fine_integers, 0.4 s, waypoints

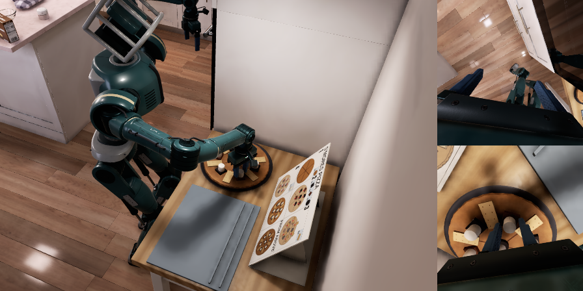R 495 -171 49, -1 0 -100, -74 -68 0, 36. L 221 444 264, 1 0 -100, 52 -85 0, 110. Base. Camera 459 -1181 1176, -4 71 -70, 100 8 3
49518,-17131,4898,-28754,12609,112,3620,22075,44361,26437,-30225,-8548,-113,11000,0,0,0

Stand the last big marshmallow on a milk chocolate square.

49506,-17142,7919,-28752,12616,113,3620,22050,44375,26437,-30225,-8547,-113,11000,-5,-18,-1
